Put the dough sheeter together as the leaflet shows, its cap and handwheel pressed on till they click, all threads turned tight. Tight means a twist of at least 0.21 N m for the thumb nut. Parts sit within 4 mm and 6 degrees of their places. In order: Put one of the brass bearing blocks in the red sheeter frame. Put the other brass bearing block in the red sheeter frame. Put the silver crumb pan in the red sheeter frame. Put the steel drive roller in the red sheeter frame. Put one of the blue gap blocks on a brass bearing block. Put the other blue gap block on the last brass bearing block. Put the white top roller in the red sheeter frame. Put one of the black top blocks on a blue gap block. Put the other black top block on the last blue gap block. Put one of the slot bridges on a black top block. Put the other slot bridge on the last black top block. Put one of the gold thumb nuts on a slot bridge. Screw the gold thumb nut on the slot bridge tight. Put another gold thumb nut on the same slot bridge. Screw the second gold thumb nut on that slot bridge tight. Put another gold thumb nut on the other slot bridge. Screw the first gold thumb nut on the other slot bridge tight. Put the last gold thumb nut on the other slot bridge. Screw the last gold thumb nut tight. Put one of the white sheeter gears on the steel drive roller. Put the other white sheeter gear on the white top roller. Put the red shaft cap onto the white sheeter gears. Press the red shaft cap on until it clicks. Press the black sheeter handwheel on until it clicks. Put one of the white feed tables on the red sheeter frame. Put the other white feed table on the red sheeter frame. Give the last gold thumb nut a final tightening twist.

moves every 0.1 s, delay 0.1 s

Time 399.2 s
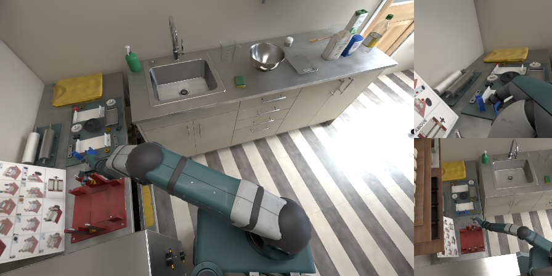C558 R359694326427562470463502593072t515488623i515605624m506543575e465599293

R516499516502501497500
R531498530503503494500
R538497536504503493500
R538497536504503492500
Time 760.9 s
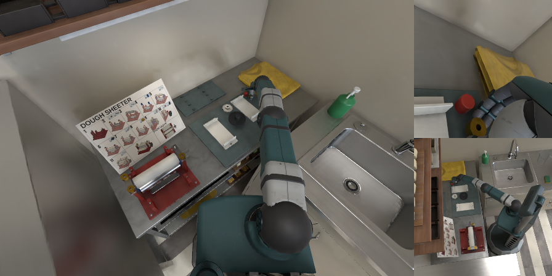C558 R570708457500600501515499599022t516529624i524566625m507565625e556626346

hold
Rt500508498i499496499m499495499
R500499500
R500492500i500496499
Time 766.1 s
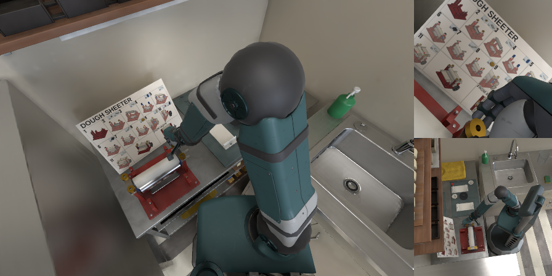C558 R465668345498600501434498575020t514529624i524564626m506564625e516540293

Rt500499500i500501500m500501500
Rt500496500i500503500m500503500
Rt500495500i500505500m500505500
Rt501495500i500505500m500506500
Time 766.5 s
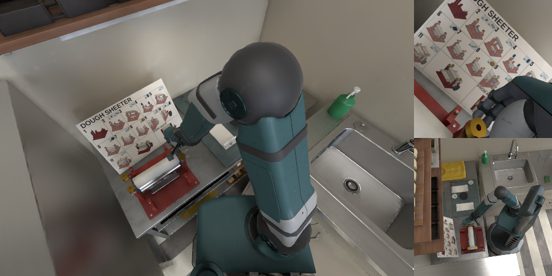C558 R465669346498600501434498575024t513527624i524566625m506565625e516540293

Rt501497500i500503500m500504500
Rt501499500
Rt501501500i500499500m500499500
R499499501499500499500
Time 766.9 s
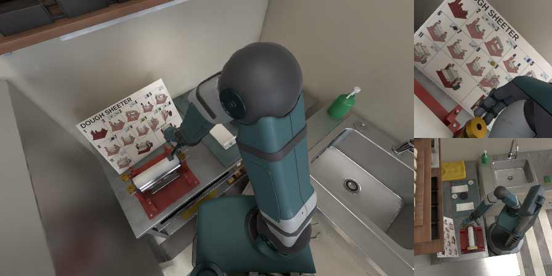C558 R465669346498600501434498575033t514523624i524571625m506571625e516540293

R498499501499499498500
R499499500
hold
hold
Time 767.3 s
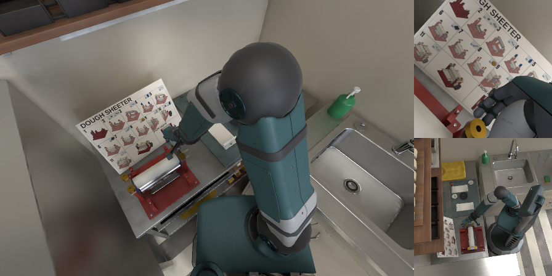C558 R464669346500600500434500575031t515524624i524570625m506570625e516540293

R500500500
R501500501t500502500i500499500
R507500506500502500500t500501500m500499500
R512500512500504500500
R507500513500503500500
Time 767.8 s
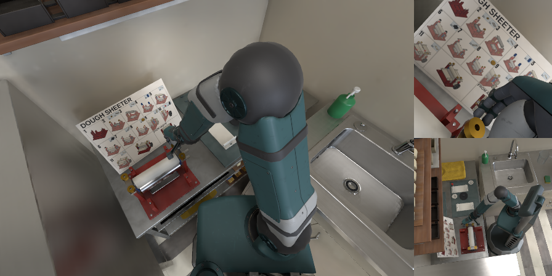C558 R466669347500600500435500576029t515525624i524569625m506569625e516540294

R496500508
R481500493500496500500
R474500479500492500500
R486499474500493500500
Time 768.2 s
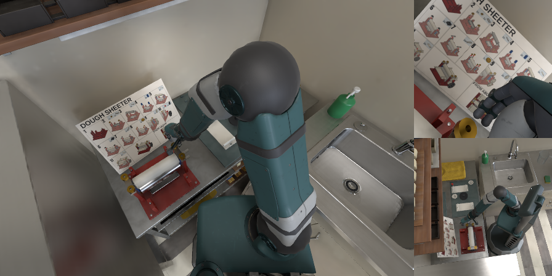C558 R464669348500600500435500576031t511523625i524569625m506569625e515541294

R505500480500498500500t506506499
R523500500500505501500t502503500
R530500520500509501500t500501500
R516501525500507500500
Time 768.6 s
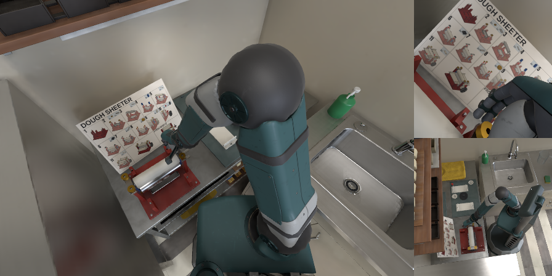C558 R465668343500600500433499574032t516525624i524569625m507574627e517539292

R495501519500501499500t500499500m500497499
R478500500500495499500i499497500
R472500481500492500500i500499500
R487500475500494501500t504502500
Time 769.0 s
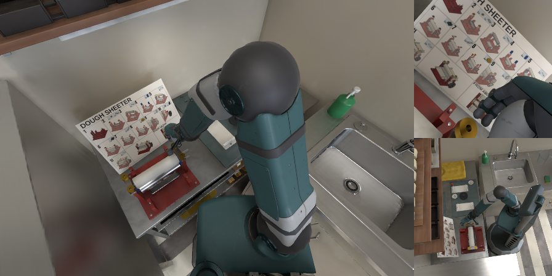C558 R464669348500600500434500575031t512523624i524569626m506568625e515541294

R505500480t505506499
R523500501500505500500t501503500m500501500
R530500521500509500500t500501500
R516501525499507500500m499494499
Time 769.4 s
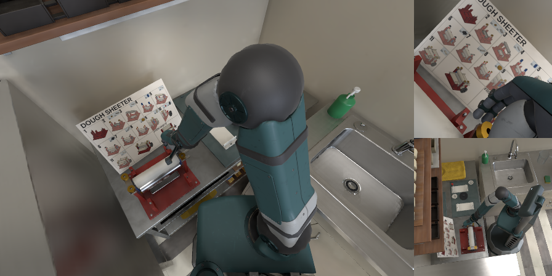C558 R465669343500600501432499574031t516525624i524568626m507574626e516539292

R496501519500502500500i498495499
R478500500500496500500m500499500
R472500481500492500500
R487499475500493500500
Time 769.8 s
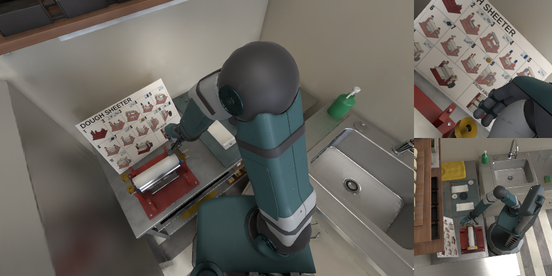C558 R464669348500600500435500576031t511523624i524569625m506568625e515541295

R505499480t505506499
R523500501500504500500
R530500521500509500500t500501500
R516501526499508500500
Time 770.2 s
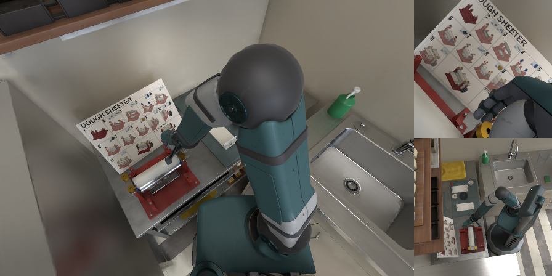C558 R465669343500600501432500573031t516525624i523568625m507574627e516539292

R496501519500502500500t499499500i499495499
R478500500500495500500
R472500481500492500500
R487500474500494500500t504502500
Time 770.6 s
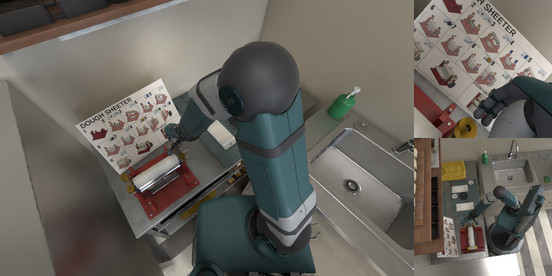C558 R464669348500600500435500576031t511523624i523569625m506569625e515541295

R505500480t506507500
R523500501500504501500t502503500
R530500521500509501500t500501500
R516501526499507500500
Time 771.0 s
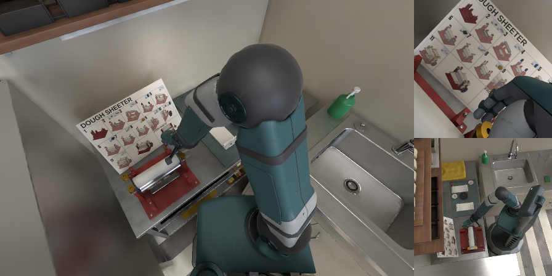C558 R465669343500600501432499574031t516525624i523568625m507574627e516539292

R496501519
R478500500500496500500
R472500481501491500500
R486499474501493500500
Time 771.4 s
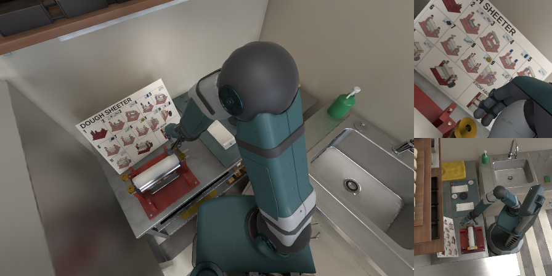C558 R464669348500600499435500576031t511523624i524569625m506569625e515541295

R505500480t506506500
R524500501500505500500t502502500
R532500520500510500500
R524501517499508500500
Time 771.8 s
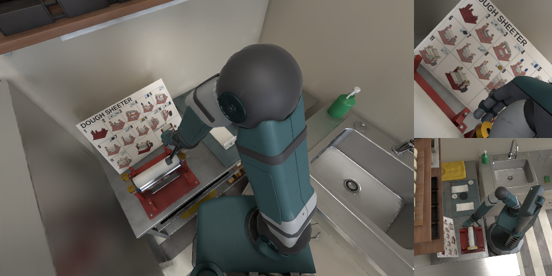C558 R465669343500600501432499574032t516525624i524569625m507574627e516539292

R512501506t499500500
Ri499494499
Ri500495500
R500500502
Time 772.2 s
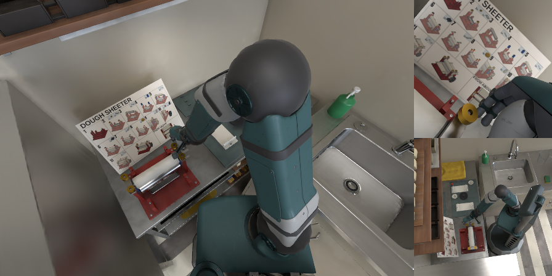C558 R470669347500600500438500578030t515525624i524571626m506569625e518539294

R493500508i500495499
R483501511500498500500
R473501498500494500500i500500499
R471500481500491500500i500502501
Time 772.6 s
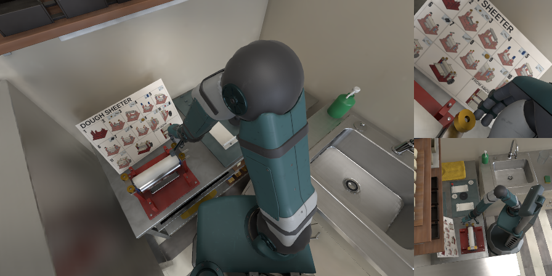C558 R467669350500600500437500578028t515525624i524566625m506569625e516541296

R487499474t504503500i500503501
R505499480t506507499
R523500500500504500500t502503500
R530500521500509500500
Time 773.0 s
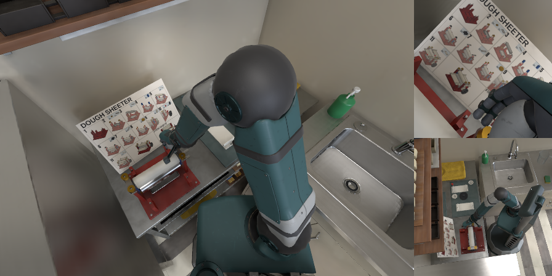C558 R462669342500600500431500572029t515525624i524568626m506569625e515540293

R516501525t499499500
R495501519i499495499m500497499
R478500500500496500500
R473500481500492500500
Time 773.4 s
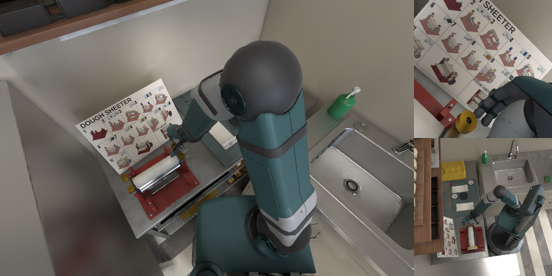C558 R466670349500600500437500577029t515525624i524569626m506569625e515541295

R487499475501493500500t504502500
R505499480t506506500
R523500500500505501500t502503500
R530500521500510501500t500501500
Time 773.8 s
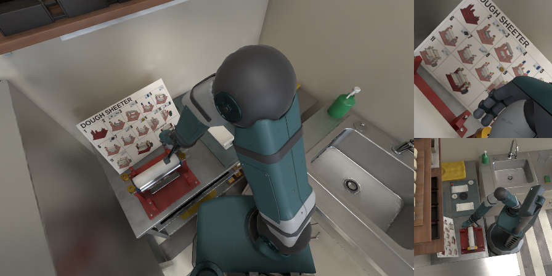C558 R462669341500600501430500572030t515524624i524569625m507569625e515540292

R516501526499507500500
R496501519499502499500
R478500500500496499500
R472500481500492500500
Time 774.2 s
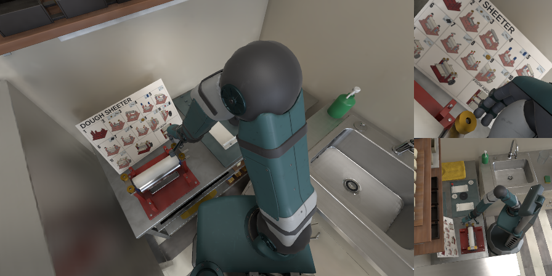C558 R466670349500600500437500577029t515525624i524569625m507568625e515541295

R486500474501493500500
R505500480t506506499
R524500501500505500500t502502499
R530499521500510501500t500501500
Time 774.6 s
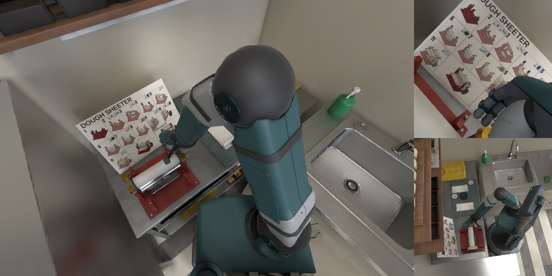C558 R462670341500600501430500572029t515524624i524569625m507569625e515540293

R516501525499507500500t499500500
R495501519
R478500500500496500500
R472500481500492500500
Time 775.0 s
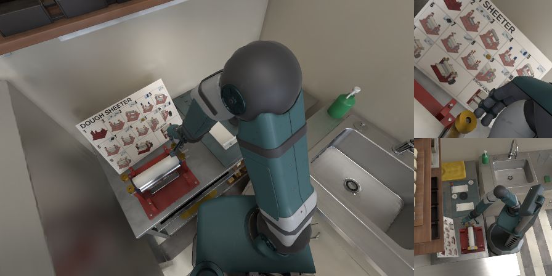C558 R466670349500600500437500577029t515525624i524569625m507568625e515541295

R487500474500493500500
R505500480t506506500
R523500501500504500500t502502500
R530499521500509501500
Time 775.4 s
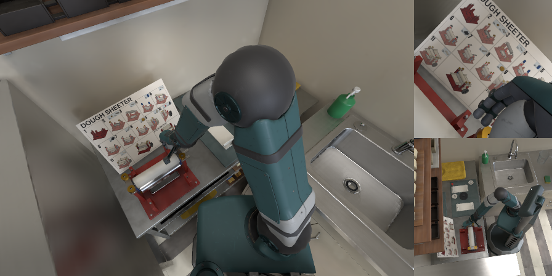C558 R462670341500600500430500572029t515524624i524569625m507569625e515540293

R516501525500507500500
R496501519
R478500500500496500500
R472500481500492500500
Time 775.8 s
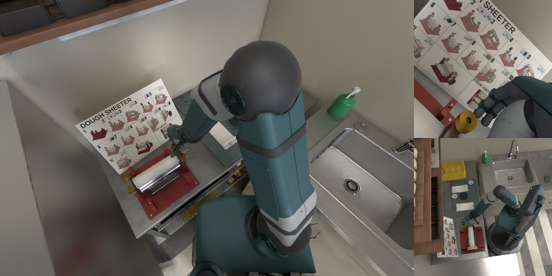C558 R466670349500600500436500577029t516525624i524569625m507568625e515541295

R487500475500493500500
R505500481500498500500t505506500
R523500501500505500500t501502500
R530499520500509501500
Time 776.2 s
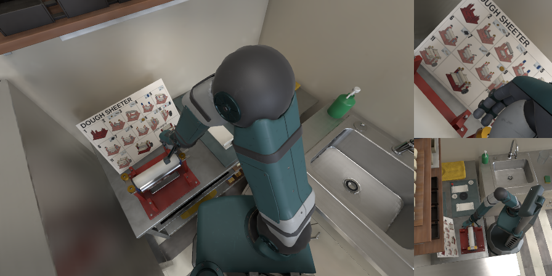C558 R462670342500600500430500572029t515524624i524569625m507569625e515540293

R516501525500507500500
R495501519499502500500
R478500500500496500500
R473500481500492500500
